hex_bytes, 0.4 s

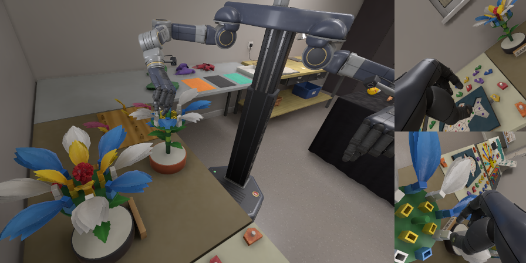R -103 334 606, -23 94 -25, 74 1 -67, 10, tips 15 29 124, 15 65 125, 6 44 73, -10 41 64, -22 39 58. L 376 259 325, -30 94 -17, 82 35 46, 19, tips 15 -23 125, 15 -71 126, 7 -44 75, -10 -40 66, -21 -39 59. Base. Camera 625, 5 57 82, 100 -9 0

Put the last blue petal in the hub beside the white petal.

7FC8137FF800800800E598008008008008008008017FD80D8008008008008008007FB7FF803800800800CE2800800800800800800800800800800800800800800800800800800
